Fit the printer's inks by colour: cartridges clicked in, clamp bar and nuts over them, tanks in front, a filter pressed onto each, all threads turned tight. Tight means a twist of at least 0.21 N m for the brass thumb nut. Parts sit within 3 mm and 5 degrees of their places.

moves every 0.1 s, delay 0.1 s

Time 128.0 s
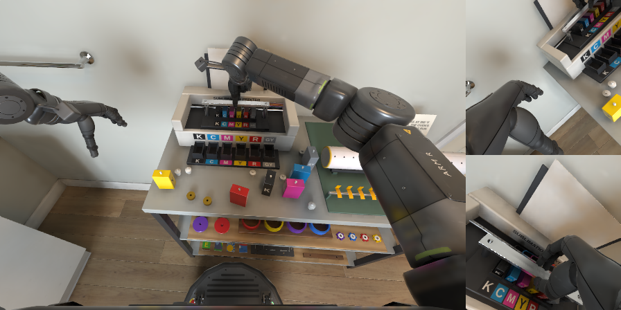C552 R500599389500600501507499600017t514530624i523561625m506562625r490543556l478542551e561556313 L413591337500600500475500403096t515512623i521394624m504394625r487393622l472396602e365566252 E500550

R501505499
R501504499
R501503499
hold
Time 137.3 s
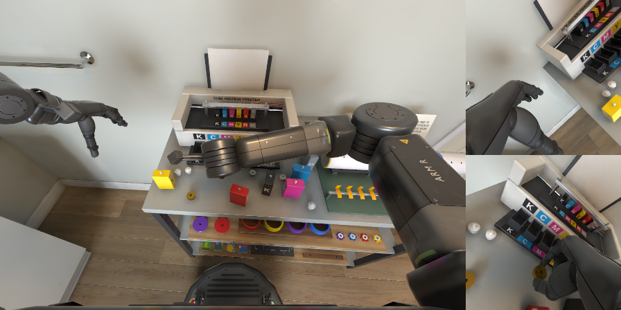C552 R491619332501600499502501600012t515528624i515564625m506544565r490541558l478541552e570562311 L413592338500600500474500403096t515512623i521394624m504394625r487393622l472396602e365567252 E500550

R532474547501487501500m500501498r499501499l500501499e538480490
R532474547501487500500e534483489
R532474547501486500500e526484490
R532475546500486500500r500502499
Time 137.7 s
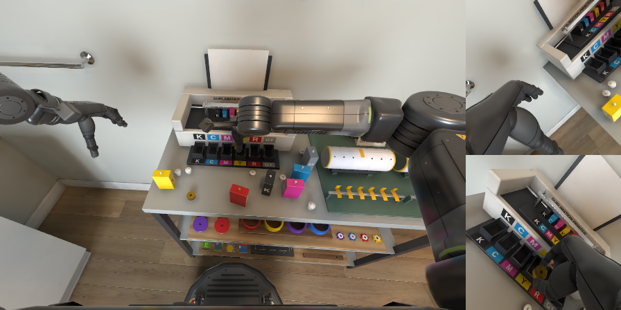C552 R504609350501600499484501599012t515528624i515564625m506544563r490542556l478542551e585554308 L413592338500600500475500403096t515512623i521394624m504394625r487393622l472396602e364567252 E500550

R532475547500486500500
R532475547500486500500
R532475546501486500500
R531475545501487500500
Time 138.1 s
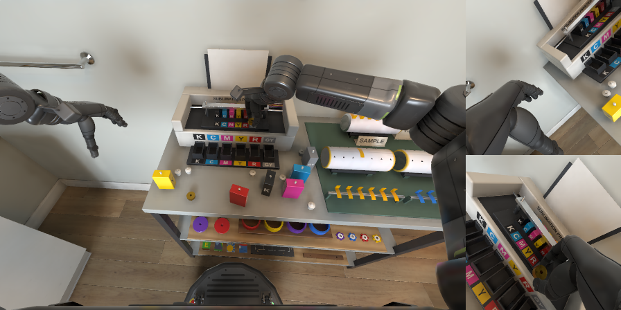C552 R516600369501600499466502594012t515528624i515564625m506545562r490543556l478542551e591550305 L413592338500600500475500403096t515512623i521394624m504394625r487393622l472396602e364567252 E500550

R529478541501488500500
R522489530500490500500
R514500517500492500500
R506505506
